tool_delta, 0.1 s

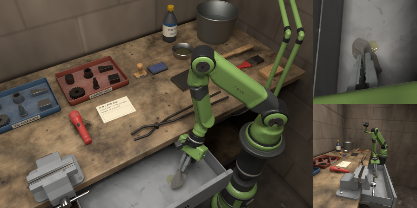R 98 962 555, -34 85 -40, -73 3 69, 6. Camera 1772, 0 72 69, 100 0 0

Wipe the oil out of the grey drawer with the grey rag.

R477500525498499497499
